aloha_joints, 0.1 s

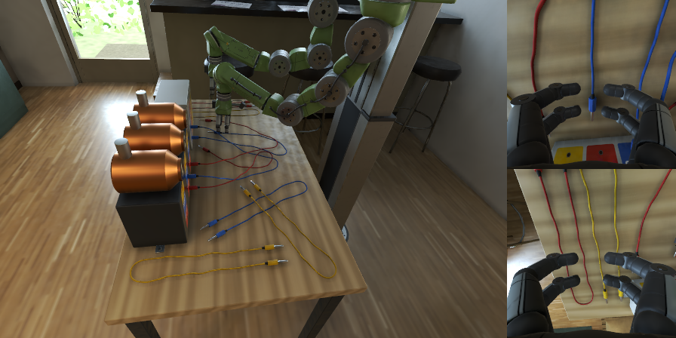R joints 15 -9 68 52 121 146 22, 500 -307 97, -1 0 -100, 8 100 0, 33, tips 18 -24 131, 18 25 130, -18 24 131, -18 -25 131. L joints -36 20 14 75 128 137 66, 478 -86 28, 3 0 -100, 14 99 0, 29, tips 18 23 131, 18 -22 131, -18 -22 131, -18 23 131. Torso joints 710. Base. Camera 515 921 672, -14 -74 -66, -99 13 6
[-0.627, 0.346, 0.243, 1.305, 2.227, 2.386, 1.154, 0.23, 0.018, 0.023, 0.131, 0.018, -0.022, 0.131, -0.018, -0.022, 0.131, -0.018, 0.023, 0.131, 0.253, -0.149, 1.178, 0.911, 2.118, 2.550, 0.377, 0.26, 0.018, -0.024, 0.131, 0.018, 0.025, 0.130, -0.018, 0.024, 0.131, -0.018, -0.025, 0.131, 0.710, 0.000, 0.000, 0.000]

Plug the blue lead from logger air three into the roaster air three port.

[-0.625, 0.351, 0.215, 1.299, 2.266, 2.331, 1.191, 0.17, 0.018, 0.019, 0.131, 0.018, -0.017, 0.131, -0.018, -0.017, 0.131, -0.018, 0.018, 0.131, 0.253, -0.149, 1.178, 0.911, 2.118, 2.549, 0.377, 0.26, 0.018, -0.024, 0.131, 0.018, 0.025, 0.130, -0.018, 0.025, 0.131, -0.018, -0.026, 0.131, 0.710, 0.000, 0.000, 0.000]
